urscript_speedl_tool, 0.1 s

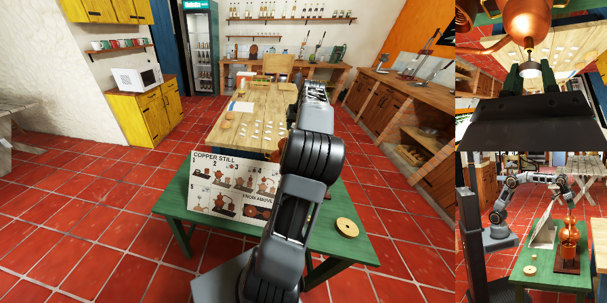R 300 340 609, 7 92 38, -99 1 16, 34. Base. Camera 1483, 0 63 78, 100 0 0

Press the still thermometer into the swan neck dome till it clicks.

speedl(in_tool([0.015, -0.001, 0.035, 0.00, 0.00, 0.00]), a=5)
rq_move(189)
set_base([0.000, 0.000, 0.00])
